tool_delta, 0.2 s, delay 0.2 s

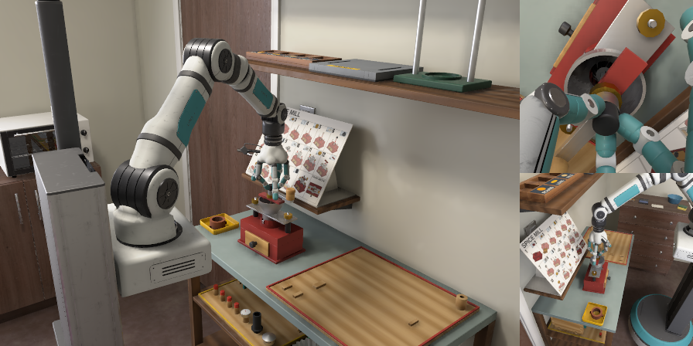R 40 583 1489, -2 100 2, 92 1 39, 15, tips 0 -16 145, 89 -29 146, 9 12 145, -10 13 145, -100 -32 140. Camera 818, 0 34 94, 100 0 0

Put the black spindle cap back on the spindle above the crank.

R499500509500500500485t500516490i501500499m492486490r509487491l500500500
